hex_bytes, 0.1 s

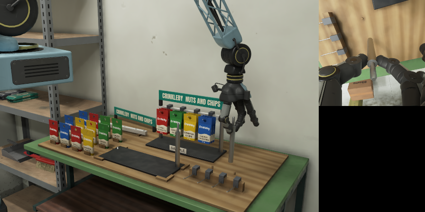R 279 415 1210, 3 100 2, 77 -3 63, 12, tips 0 -19 175, 30 96 176, 0 17 178, -30 104 173. Camera 614, 0 26 96, 100 0 0

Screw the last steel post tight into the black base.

8937C77D97FA80472BFFB800800800800800800800800800800800800
